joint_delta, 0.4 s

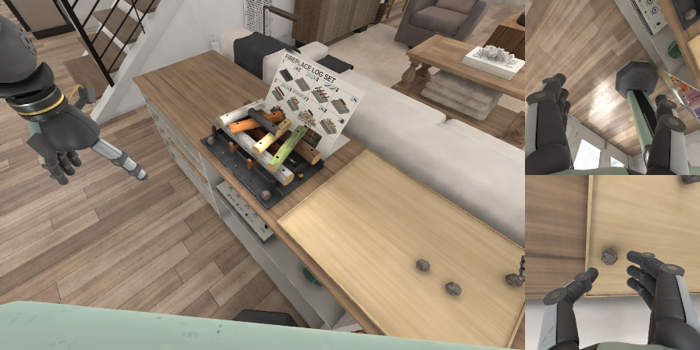R joints 87 94 -116 70 -55 19 11, 335 -717 87, 17 10 -98, 48 86 17, 43, tips 0 -31 145, 23 29 147, 0 29 146, -23 29 146. L joints 160 62 -140 131 -84 31 -123, 376 341 382, 0 0 -100, 0 -100 0, 126, tips 0 76 145, 23 -74 147, 0 -74 147, -23 -74 147. Torso joints 749. Base. Camera 127 4 733, 60 5 -80, 8 -100 0

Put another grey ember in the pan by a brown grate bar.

R494495496486507508498501t500501500i500500500m500500500r500500500 B500500500
